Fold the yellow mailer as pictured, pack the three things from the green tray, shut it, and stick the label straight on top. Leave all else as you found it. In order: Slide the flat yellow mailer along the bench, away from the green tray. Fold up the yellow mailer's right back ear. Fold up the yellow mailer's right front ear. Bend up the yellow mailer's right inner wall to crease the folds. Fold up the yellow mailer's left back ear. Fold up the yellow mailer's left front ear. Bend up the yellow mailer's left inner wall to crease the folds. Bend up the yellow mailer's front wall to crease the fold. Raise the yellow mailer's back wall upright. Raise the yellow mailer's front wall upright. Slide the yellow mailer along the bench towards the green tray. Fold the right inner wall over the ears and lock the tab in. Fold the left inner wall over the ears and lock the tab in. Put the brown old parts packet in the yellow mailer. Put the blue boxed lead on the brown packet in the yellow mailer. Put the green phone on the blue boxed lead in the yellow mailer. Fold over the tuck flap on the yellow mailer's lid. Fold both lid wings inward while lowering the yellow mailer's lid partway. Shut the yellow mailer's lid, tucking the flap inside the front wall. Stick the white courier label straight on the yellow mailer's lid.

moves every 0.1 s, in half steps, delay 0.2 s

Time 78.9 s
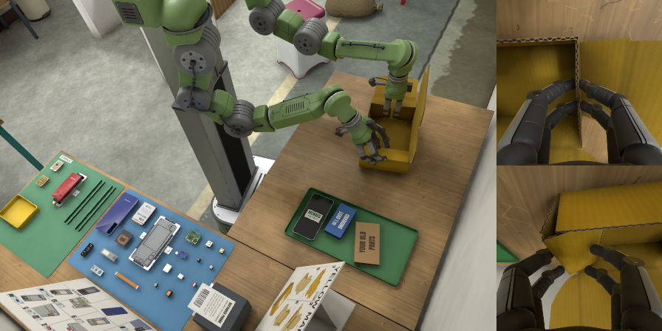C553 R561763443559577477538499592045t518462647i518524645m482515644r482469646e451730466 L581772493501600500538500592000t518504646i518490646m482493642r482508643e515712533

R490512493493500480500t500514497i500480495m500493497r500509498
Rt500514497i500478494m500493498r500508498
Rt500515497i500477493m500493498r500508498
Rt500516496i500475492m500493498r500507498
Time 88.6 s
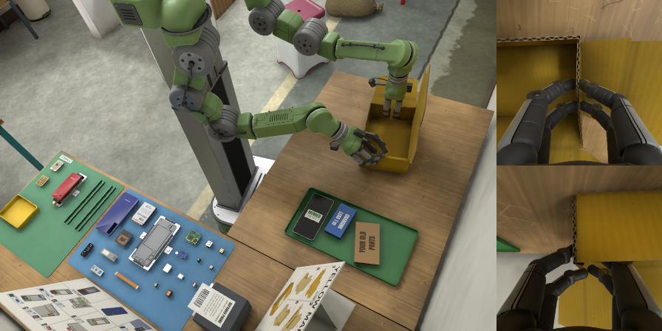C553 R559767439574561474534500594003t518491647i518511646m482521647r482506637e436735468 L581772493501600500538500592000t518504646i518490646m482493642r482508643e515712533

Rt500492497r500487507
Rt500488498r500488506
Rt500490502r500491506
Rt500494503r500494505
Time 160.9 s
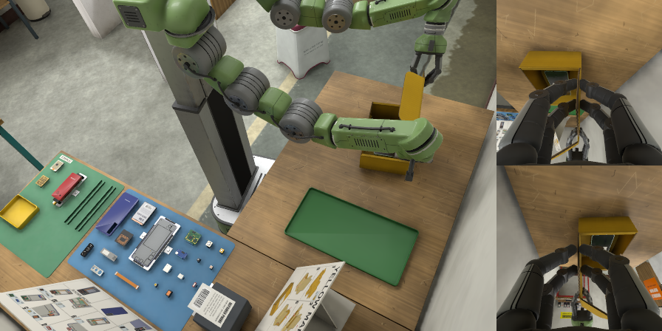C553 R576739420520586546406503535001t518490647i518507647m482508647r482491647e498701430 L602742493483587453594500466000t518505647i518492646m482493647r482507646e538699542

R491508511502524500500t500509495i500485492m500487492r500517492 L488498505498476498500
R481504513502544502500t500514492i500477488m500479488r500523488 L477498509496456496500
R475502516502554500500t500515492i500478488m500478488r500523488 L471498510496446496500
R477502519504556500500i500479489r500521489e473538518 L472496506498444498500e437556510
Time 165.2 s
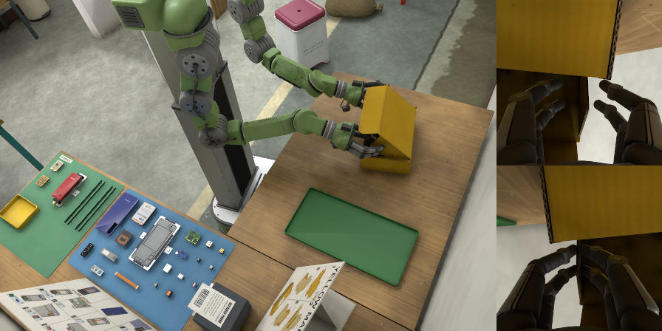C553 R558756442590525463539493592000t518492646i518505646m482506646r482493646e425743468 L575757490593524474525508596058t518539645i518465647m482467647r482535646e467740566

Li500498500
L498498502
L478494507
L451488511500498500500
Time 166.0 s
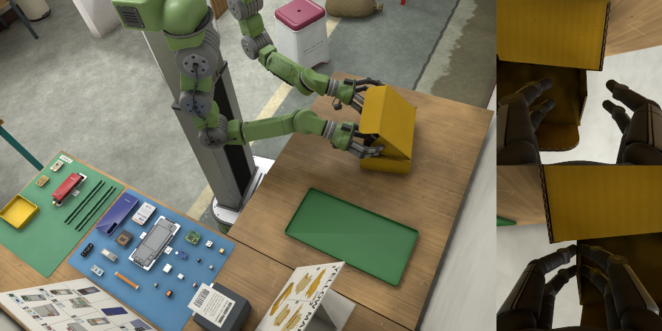C553 R558756442590525463539493592000t518492646i518505646m482506646r482493646e425743468 L566755493593526475524506597079t518547646i518452647m482453647r482547647e464739572

L430472532548518539500
L451462517550524539500
L485444487548532535500
L517428461544538531500
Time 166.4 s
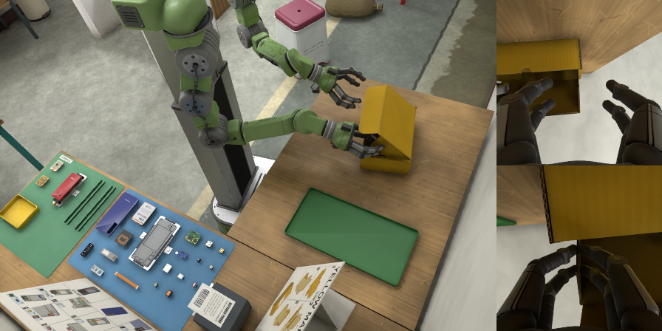C553 R558756442590525463539493592000t518492646i518505646m482506646r482493646e425743468 L549750501583552478533487593079t518547646i518452647m482453647r482547647e461732581

L538420446542542531500
L546416441542544529500
L546424443540544529500
L539440448536546530500
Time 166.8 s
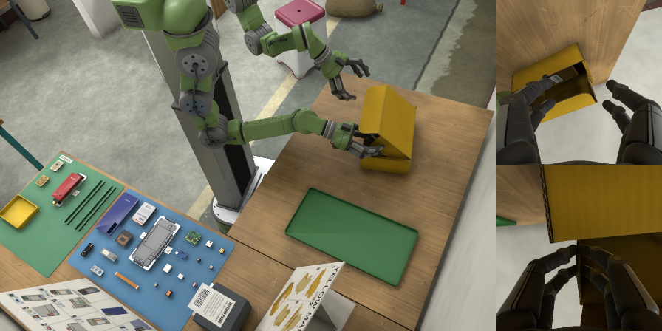C553 R558756442590525463540493592000t518492646i518505646m482506646r482493646e425743468 L550737494561577481562469572079t518547646i518452647m482453647r482547647e473728560

L533470456530546534500
L527500462524548538500
L522522467518548539500
Re502502500 L518532469515548541500e563434462
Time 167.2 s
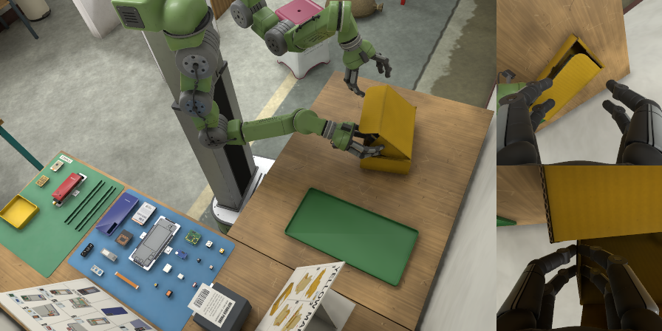C553 R558756442590525463539493592000t518492646i518505646m482506646r482493646e425743468 L558725483536593487588471537079t518548646i518452647m482453647r482547647e493711537

Re504502500 L518538469517548541500e565426458
Re502502500 L516538469515546541500e571430450
L514542469514544539500
Ri499482491m499479489 L514546471514542537500
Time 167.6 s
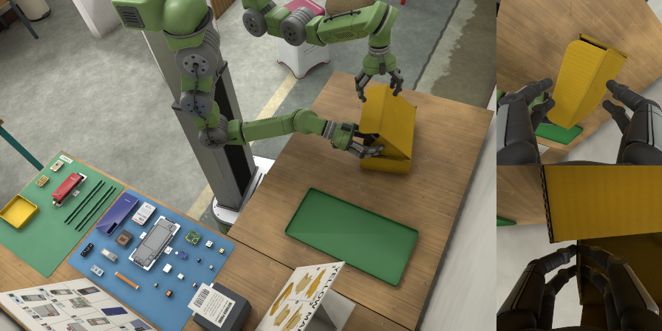C553 R559756442590525463540493592000t518492646i518505646m482506646r482493646e425744468 L562731475502600494600498499079t518548646i518452647m482453647r482547646e508695527

L507544480510528525500
L500538494503510508500
L494528502
hold
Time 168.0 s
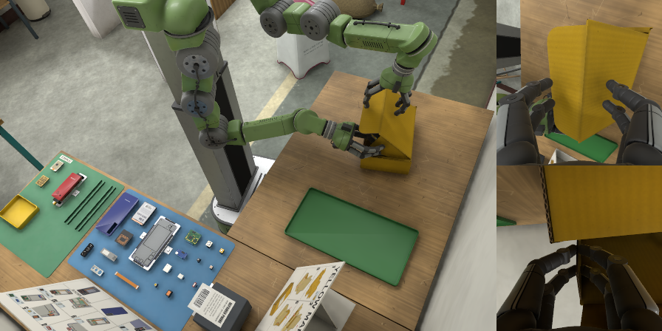C553 R559756442590525463539493592000t518492646i518505646m482506646r482493646e425744468 L565739470476597508592526472079t518548646i518452647m482453647r482547646e522685516

hold
L498502502500500500500
hold
Rt501514493i499484492m499481491r499518491 Lr500501500
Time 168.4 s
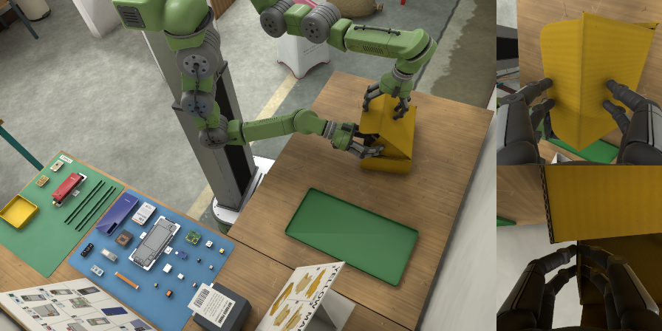C553 R559756442590525463539493592000t518492646i518505646m482506646r482493646e425744468 L565742470476597508592525471080t518548646i518452647m482453647r482547646e522687516

Rt500506497i500493497m500492496r500508496
Rt500499500i500501500m500501500r500499500
Lt500500501
Rt500499500i500502500m500501500r500499500
R500500502t500499500i500502500m500502500r500498500
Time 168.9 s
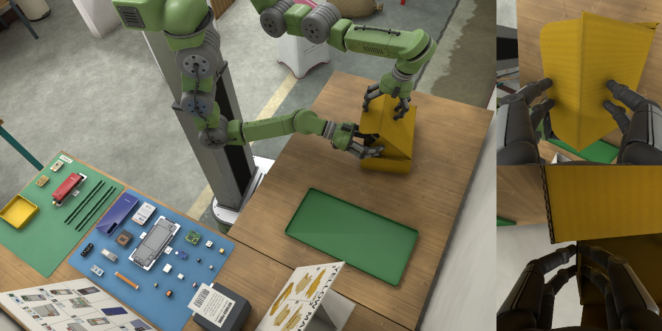C553 R558756441590525463539493592000t518490646i518506646m482508646r482492646e425744468 L565742470476597508592526471080t518548646i518452647m482452647r482548646e522687516

Rt500496500i500505500m500505500r500495500
Rt500491499i500511500m500510500r500490500 Lr500500501
Rt500490499
hold
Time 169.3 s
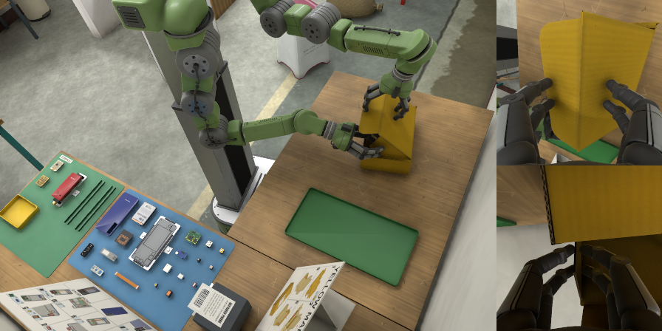C553 R559757441590525463539493592011t518484647i518511646m482513646r482487646e425744468 L565742470476597508592525471080t518548647i518452647m482452647r482548647e522687516

R498498502t500500501r500498500 Lr500499500
R479494509 Lt500498500i500503500m500503500r500498500
R455486515500498500500t500503500i500501500 Lt500494500i500509500m500509500r500492500
R437482518497494508500 Lt500493499i500511499m500512499r500489499
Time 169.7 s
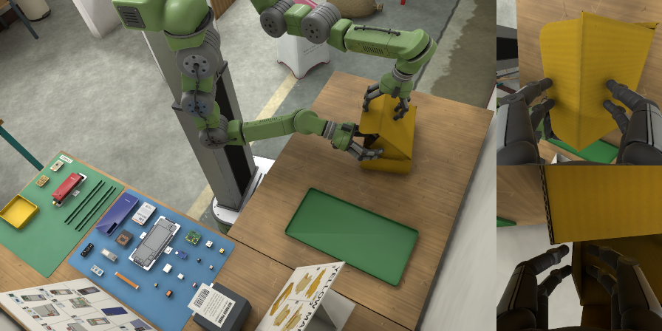C553 R558756442590525463539493592023t518479647i518518646m482519646r482481647e425744468 L565742470476597508592525471080t518548647i518452647m482452647r482548647e522687516

R425480515495494520500t500501500 Lt500495500i500508500m500508500r500492500
R418476505490496535500 Li500504500m500505500r500495500
R414476490487498547500 Lt500497500i500503500m500503500r500495500
R436474460495510542500 Lt500496500
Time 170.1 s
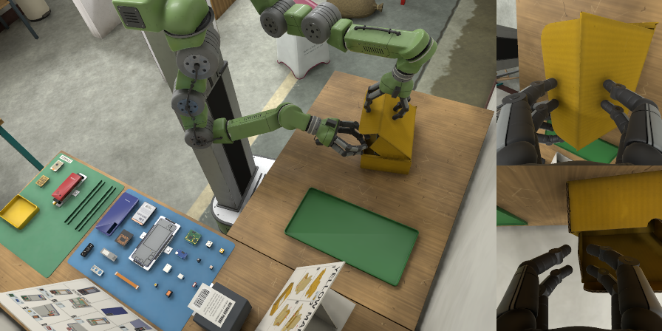C553 R544753445588534465537499593021t518481647i518519646m482519646r482481647e413741468 L565742469476597508592525471067t518543647i518460647m482460646r482544647e522687516

R469474424504526526500 Lt500497500i500501500
R494474401509538511500
R509474396512542503500 Lr500497500
R509482428510530501500 Lm500501500
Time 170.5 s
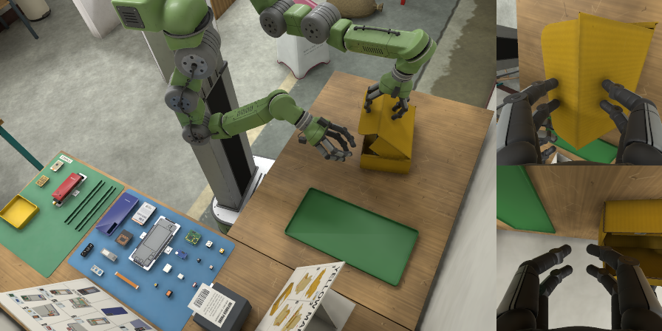C553 R532748433572554456546510588021t518481647i518519646m482519646r482481647e413739470 L565742470476597508592525471065t518541647i518461647m482461646r482542647e522688516

R502492470504514498500
Lr500499500
hold
R502498500 Lt500499500i500501500m500502500r500497500
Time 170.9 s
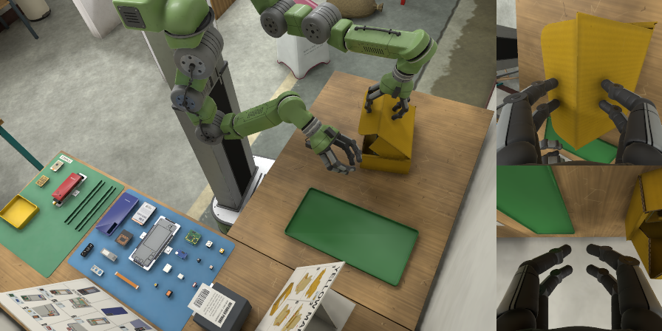C553 R533746420564556448560505580021t518481647i518519646m482519646r482481647e424741471 L565743469476597508592525471064t518540647i518461647m482461646r482541647e522687516

R527500488502502500500 L496504502498500494500t500493499i500509499m500509499r500490499
R558504470506502498500 L494508504495500484500
R575504461510500497500 L492512503493500478500t500493499i500509499m500509499r500490499e461544522
R577504459510500495500e549504485 L490514503491500477500t500494499i500508499m500508499r500490499e458544523
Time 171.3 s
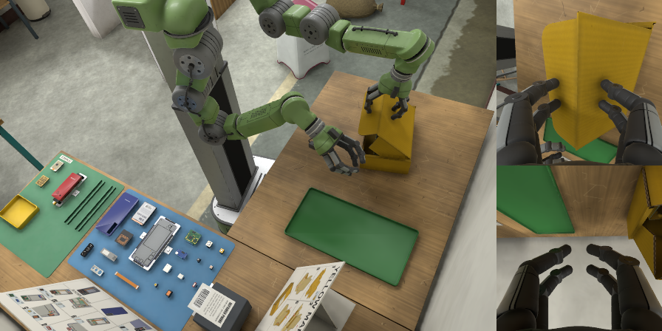C553 R537746418564557448561504579021t518481647i518519646m482519646r482481647e427741470 L565743469479598507593522471057t518537647i518464646m482464646r482538646e521689516

R575504459510502495500e578492473 L490514505491500477500i500506499
R573506457512502497500 L492512505494500476500
R546510445520502493500 L494512504494500476500
R510512433531504486500 L494512504494500476500r500495500
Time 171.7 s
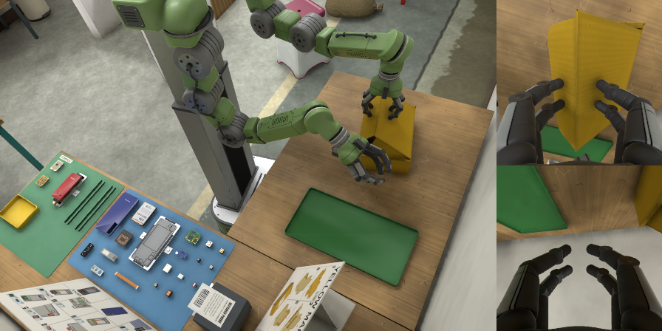C553 R554748409565558452562496578021t518481647i518519646m482519646r482481647e444740465 L564746470497600500595503470047t518532646i518469646m482470646r482533646e512699521

R474514430539504482500 L494514504494500476500r500497500
R452512437543504483500 L494512504494500476500
R443506446545506481500 L496512504494500476500
R445502458545506481500 L498512502492500475500
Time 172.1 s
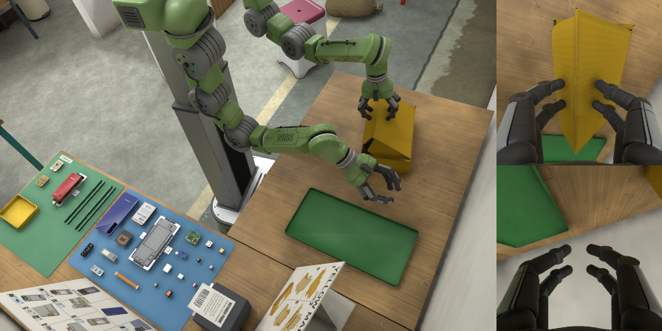C553 R555751395570562465562470573021t518481647i518519646m482519646r482481647e451739458 L563748470515599495594484471043t518530645i518471645m482471645r482529646e504709526

R450498467543504483500 L500512502492500473500t500495500i500506500m500506500r500494499
R454494473543504483500 L500512504492500473500i500506500m500506500
R457488477545506481500 L498510504493500478500
R461482479545506483500 L496510506497500486500
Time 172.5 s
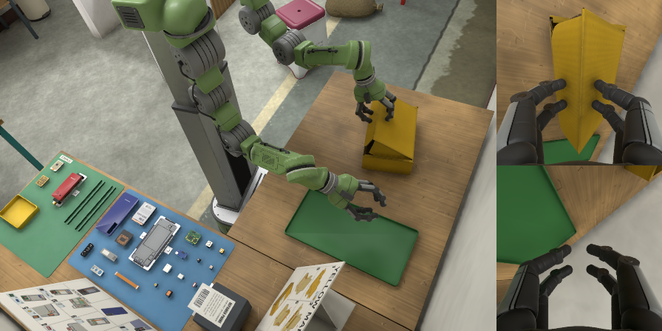C553 R543751386578560483558440555021t518481647i518519646m482519646r482481647e448739454 L563750470533594489589465472039t518528645i518473645m482474645r482528646e497718531

R465478480543504483500 L496510506497500490500t500498500
R469474480543504481500 L496512506497500490500
R473470480545504481500 L496512504497500490500
R475468480543504483500 L496512504499500492500
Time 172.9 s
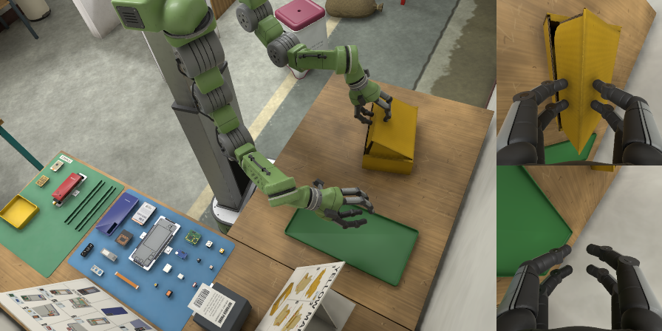C553 R535747381586551499549418528021t518481647i518519646m482519646r482481647e446737448 L562752470543589486585455473036t518527646i518475645m482475645r482527646e492723535

R483478487529504490500 L498508504498500494500
hold
R500496502502500498500
hold
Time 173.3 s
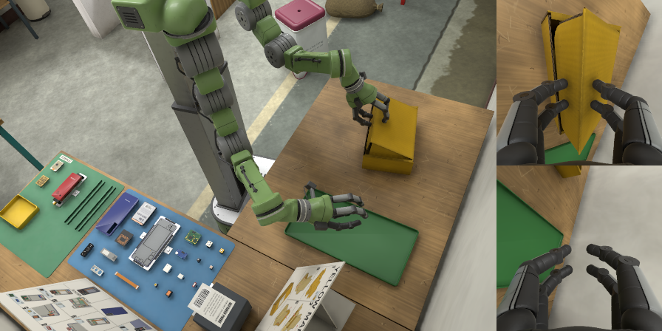C553 R530742377591541508541409503021t518481647i518519646m482519646r482481647e446735442 L562753470548587485583450474035t518527646i518475645m482476645r482526646e489726538

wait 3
Lt500498499
R500500504
hold
hold
R500498502
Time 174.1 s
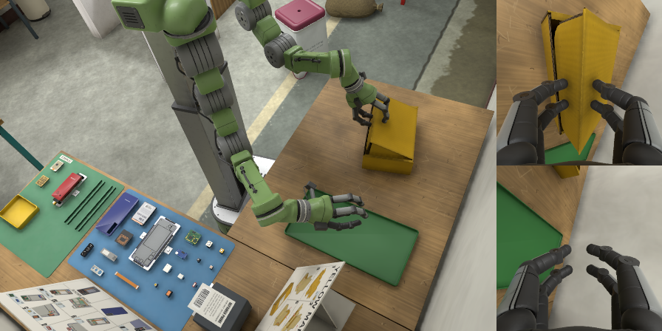C553 R531742378591540509540409503021t518481647i518519646m482519646r482481647e446735442 L562753470548587485583450474035t518527646i518475645m482476645r482526646e489726538

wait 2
L500504504500500498500
L498506504498500496500
L498506504498500494500
L498506504
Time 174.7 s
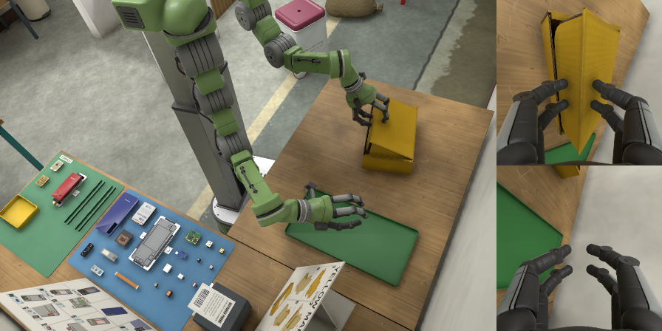C553 R531742378591540509540409503021t518481647i518519646m482519646r482481647e446735442 L561754470548586485582449474035t518527645i518475645m482476645r482526646e488726538

L498508504498500496500
L500508504498500496500
hold
Li500503499m500503499
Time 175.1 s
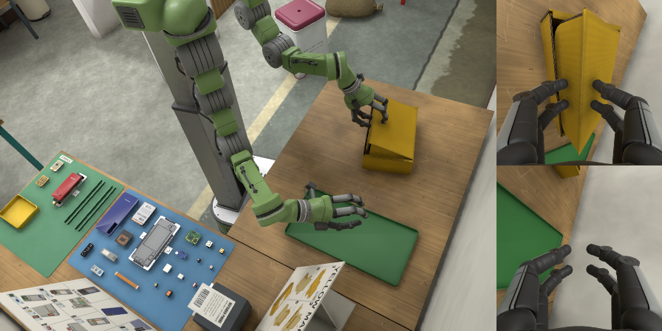C553 R531742378591540509540409503021t518481647i518519646m482519646r482481647e446735442 L561755470551584484580446474035t518526645i518475645m482476645r482526646e487727540

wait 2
L496498504t500499500i500502500m500502500r500498500
L492498505t500499500i500501500m500501500r500499500
L494496506503498512500t500501500i500499500m500499500r500501500
L494496504508498525500t500501500i500498500m500498500r500501500
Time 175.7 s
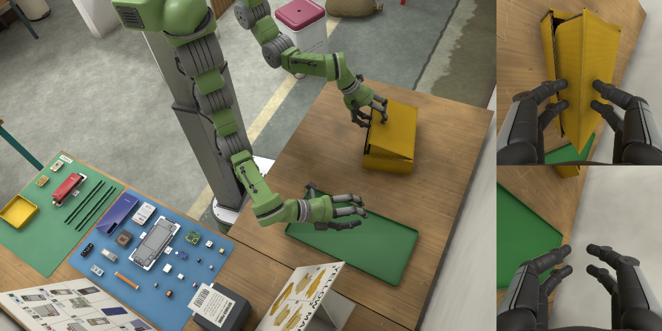C553 R531742378591540509540409503021t518481647i518519646m482519646r482481647e446735442 L561755471552584484580446475036t518527645i518475645m482476645r482527646e486728541

L494496504510500531500t500502500i500497500m500497500r500502500
R500498502 L494496504510500531500t500502500i500496500m500496500r500502500
L492498505508500529500t500507500i500491501m500490501r500507500
L490502505508500527500t500515500i500485501m500485501r500513500
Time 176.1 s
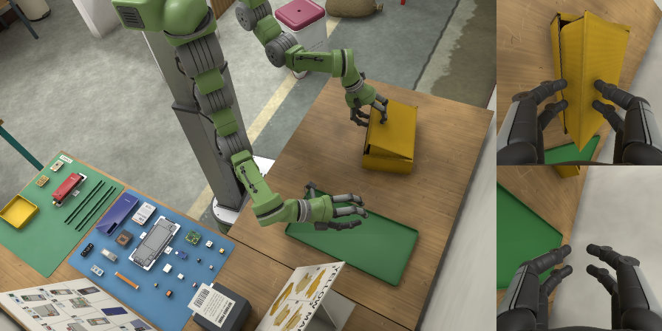C553 R531742378591540509540409503021t518481647i518519646m482519646r482481647e446735442 L559755471539591488587459473040t518529646i518474645m482474645r482530646e491723536

L490508505506500524500t500517500i500486501m500486501r500515500
L490512505505500520500t500513500r500513500
L490516507505500516500t500502500r500508500
L488518507505500514500t500497501i500498500m500498500
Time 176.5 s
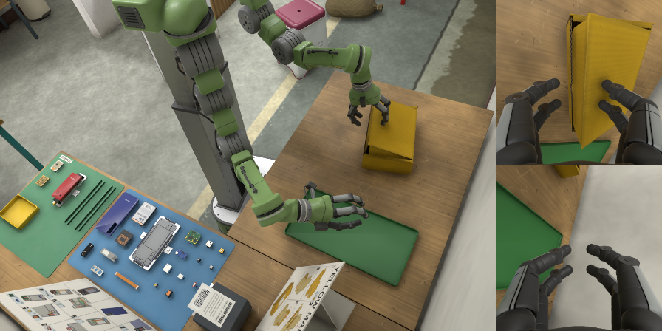C553 R531742378591540509540409503021t518481647i518519646m482519646r482481647e446735442 L557756472518598494594481471071t518546646i518459647m482459647r482545646e497716531

L490522505503500510500r500500501
L492522505502500506500t500496501i500503500m500503500r500495501
L492520505502500504500t500491499i500510499m500510499r500486500
L494518506502500504500t500486499i500518498m500518498r500477499
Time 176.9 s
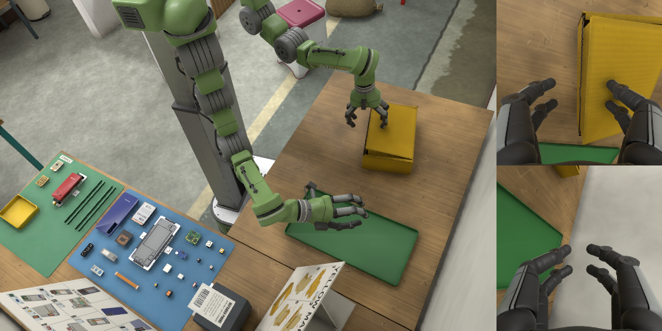C553 R531742378591540509540409503021t518481647i518519646m482519646r482481647e446735442 L554759473510599497595490470075t518548647i518457647m482457647r482552646e498715531

L496516504t500485498i500517497m500517497r500476498
L498512502500500502500t500505501i500490501m500490501r500501501
L498508502t500510501r500510501
L498504502r500515502
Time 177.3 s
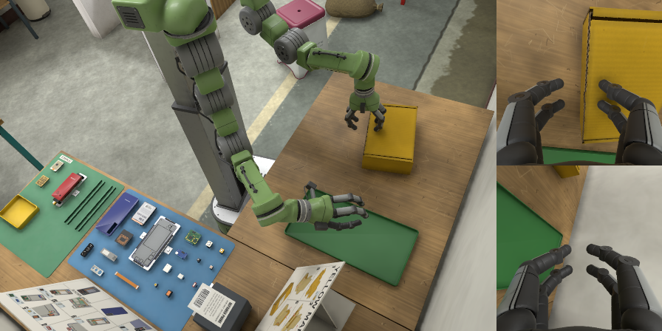C553 R531742378591540509540409503021t518481647i518519646m482519646r482481647e446735442 L553763473508600498595492470046t518534646i518472645m482472645r482534646e498717531

L500494502t500505500r500516501
L502484502r500516501
L498468502t500501500r500506500
L490454505r500498500
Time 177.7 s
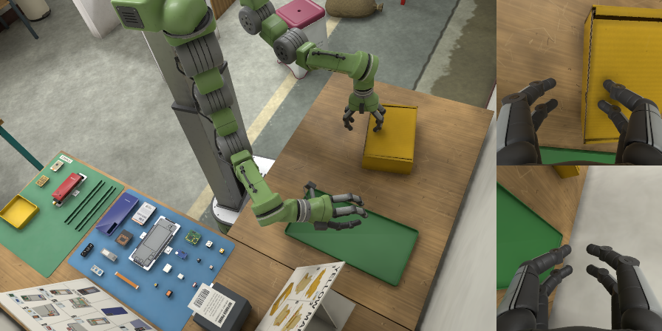C553 R531742378591540509540409503021t518481647i518519646m482519646r482481647e446735442 L553763473507600498595492470071t518544647i518457647m482457647r482543647e498717531

L483442509r500495500
L481442509r500495500
L488464505
hold
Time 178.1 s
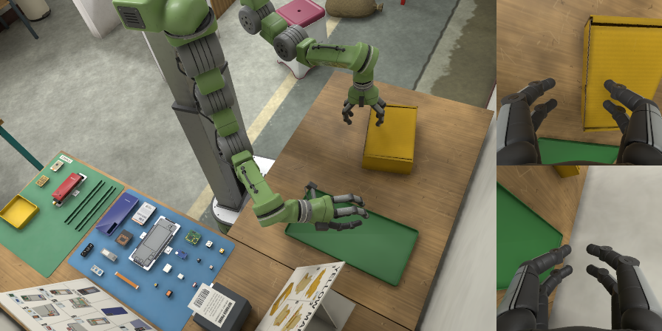C553 R531742377591540509540409503021t518481647i518519646m482519646r482481647e446735442 L551754474507600498595492470072t518544647i518456647m482456647r482547647e498712531

hold
hold
hold
hold
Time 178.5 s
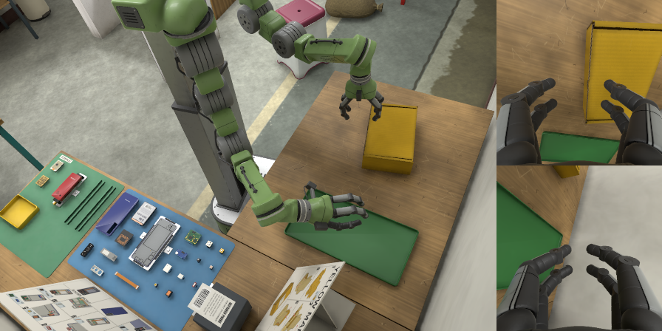C553 R531742378591540509540409503021t518481647i518519646m482519646r482481647e446735442 L550750474507600498595493470072t518544647i518456647m482456647r482544647e497710531

hold
L498500504
hold
hold
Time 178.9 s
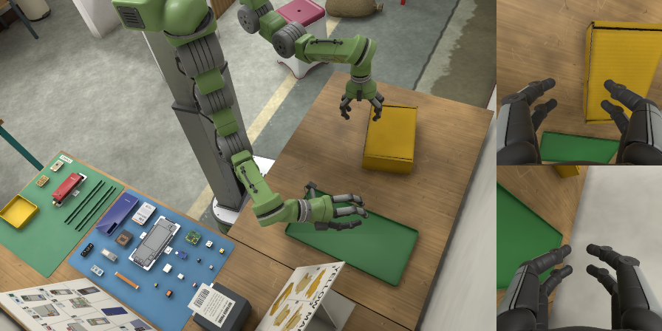C553 R531742378591540509540409503021t518481647i518519646m482519646r482481647e446735442 L550750474507600498595493470072t518544647i518456647m482456647r482544647e497710531

L500498504
hold
B499500497
B498498488
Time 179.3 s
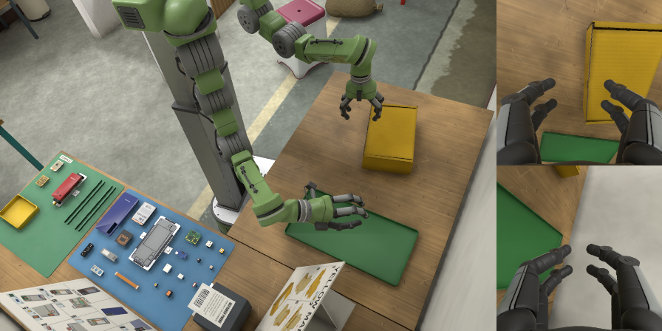C553 R531742378591540509540409503021t518481647i518519646m482519646r482481647e446735442 L550750474507600498595493470072t518544647i518456647m482456647r482544647e497710531

B496495476
B494492463
R494498498500500500500 B492490452
B490488442
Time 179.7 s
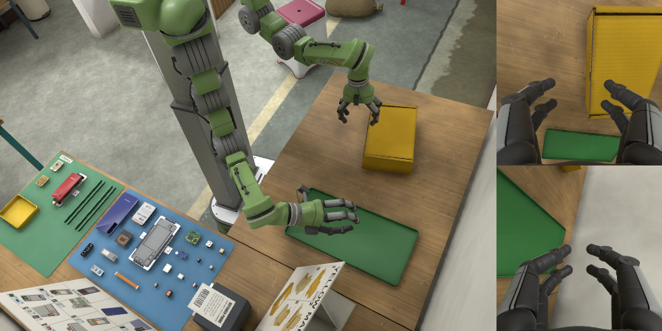C553 R522742373591541504541409501021t518481647i518519646m482519646r482481647e442735441 L546750468507600497594493465072t518544647i518456647m482456647r482544647e496710529

B489487435
R498498504 B488486429
B487485426
B487485425
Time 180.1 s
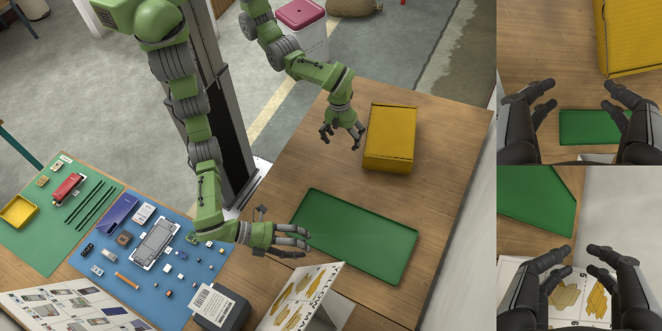C553 R487742356590541487540409494021t518481647i518519646m482519646r482481647e422735438 L528750445506600496586493449072t518544647i518456647m482456647r482544647e491710515

B488486427
B488487431
B489488437
B491489444
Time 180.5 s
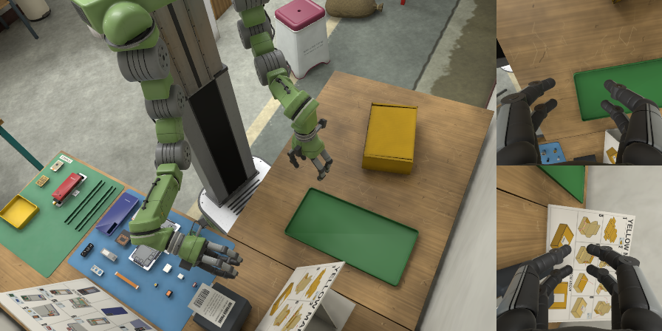C553 R440742345585541467538409485021t518481647i518519646m482519646r482481647e396735440 L500750423505600495572493431072t518544647i518456647m482456647r482544647e480710499

B493491454
B494493465
B496495478
B499498491
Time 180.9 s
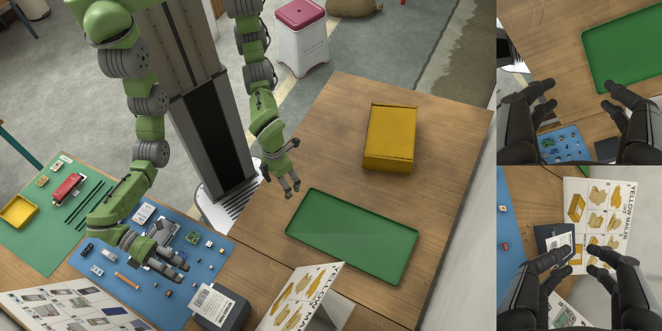C553 R404742344578541453534409479021t518481647i518519646m482519646r482481647e374735447 L477750411505600494559493420072t518544647i518456647m482456647r482544647e469710488

hold
hold
hold
hold
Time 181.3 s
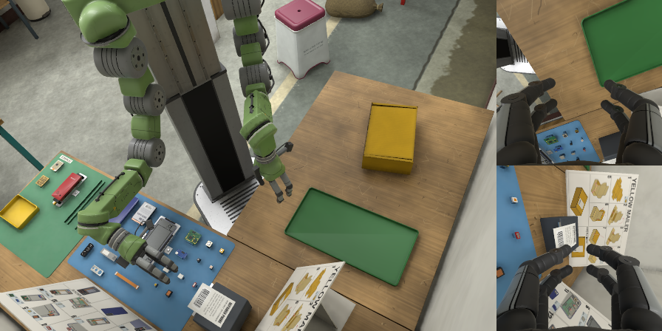C553 R401742344578541452534409478021t518481647i518519646m482519646r482481647e373735447 L475750410504600494558493419072t518544647i518456647m482456647r482544647e468710487

hold
R500534502496500496500t500499500i500501501m500501500r500499500e501492508
R504570498495500492500e503498512
R508584497495500490500e502508506
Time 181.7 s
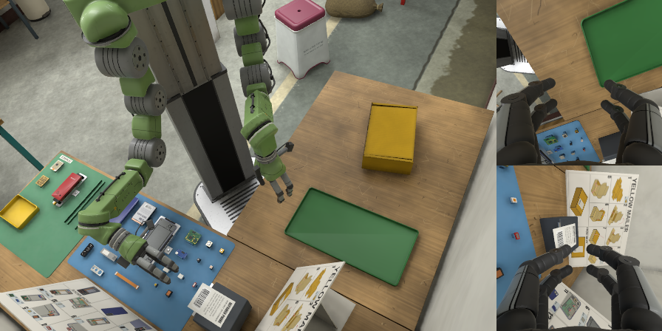C553 R401743344578540451534408479021t518481647i518519646m482519646r482481646e373735447 L475750410504600494558493419072t518544647i518456647m482456647r482544647e468710487

R512578493495500492500
R527560486495500492500
R535540480494500494500
R525520490
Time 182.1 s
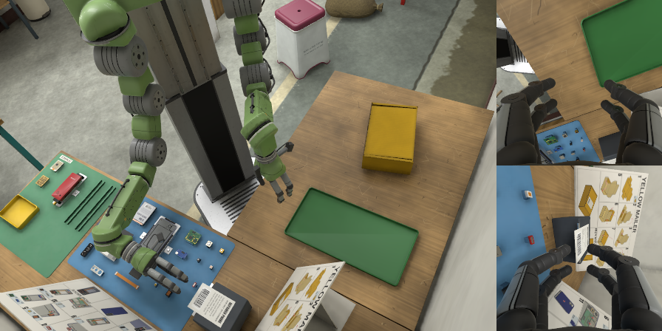C553 R404760342581532451527405482023t518480647i518520647m482520647r482480647e373736448 L475750410504600494558493419072t518544647i518456647m482456647r482544647e468710487

hold
R502498504500502500500
hold
hold
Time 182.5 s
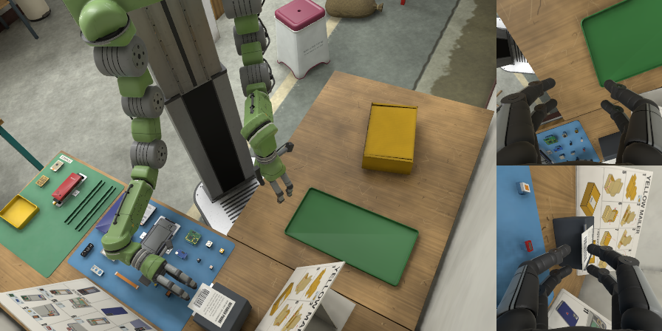C553 R408764340581530450525405484023t518480647i518520647m482520647r482480647e374736446 L475750410504600494558493419072t518544647i518456647m482456647r482544647e468710487

hold
hold
R500496500
hold
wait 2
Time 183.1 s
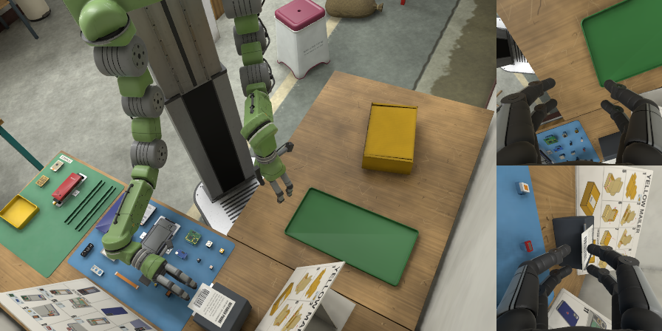C553 R408764340581530450525405484023t518480647i518520647m482520647r482480647e374736446 L475750410504600494558493419072t518544647i518456647m482456647r482544647e468710487

R516498493e503484488
R533498484
R531498484
R523500489500500500500
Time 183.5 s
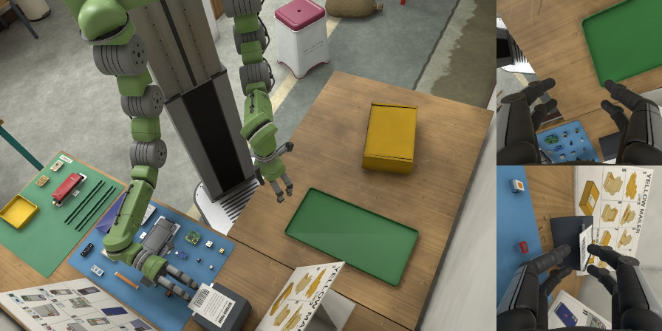C553 R410764338581529450525404484023t518480647i518520647m482520647r482480647e374735445 L475750410504600494558493419072t518544647i518456647m482456647r482544647e468709487

R512496495
hold
hold
R500496504
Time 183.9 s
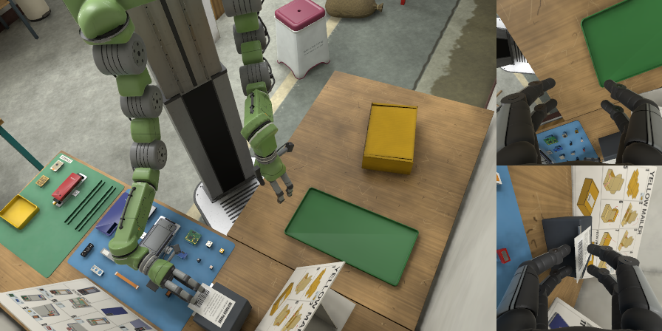C553 R414764335581530450525404484023t518480647i518520647m482520647r482480647e375733443 L475750410504600494558493419072t518544647i518456647m482456647r482544647e468709488

Rt500503500i500496500m500497500r500503500
Rt500506500i500494500m500495500r500505500
Ri500494500
Rt500506500i500494500m500495500r500505500
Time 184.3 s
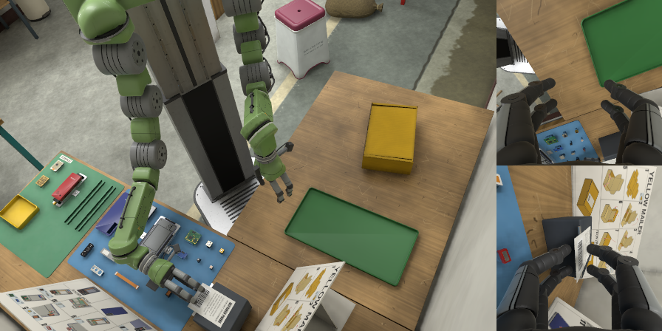C553 R414764336581530450525404484020t518482647i518518647m482519647r482481647e375733443 L475750410504600494558493419072t518544647i518456647m482456647r482544647e468709488

Rt500505500i500494500m500495500r500505500
Rt500505500i500494500m500495500r500505500
Rt500505500i500494500m500495500r500505500
Rt500505500i500494499m500495500r500505500
